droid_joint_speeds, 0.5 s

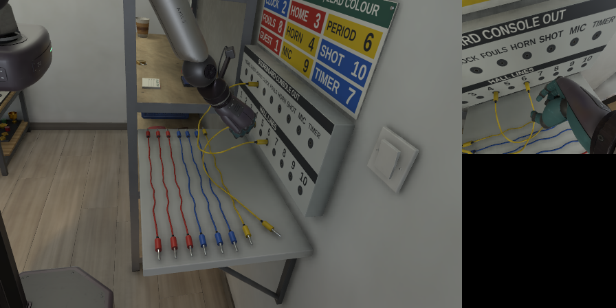R joints 27 57 17 99 -52 -13 82, 626 -25 213, 17 63 -76, 82 -52 -25, 13, tips 15 27 124, 15 67 125, 6 43 74, -9 40 66, -21 39 60. Torso joints 941. Base. Camera 350 -807 607, 28 81 -51, 96 -25 13

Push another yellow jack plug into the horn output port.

[-0.09, 0.11, -0.28, -0.12, -0.17, -0.18, -0.49, 0.86, 0.000, 0.000, 0.000, 0.000, 0.000, 0.000, 0.000, 0.000, 0.000, 0.000, 0.000, 0.000, 0.000, 0.000, 0.000, 0.000, 0.000, 0.000, 0.000]
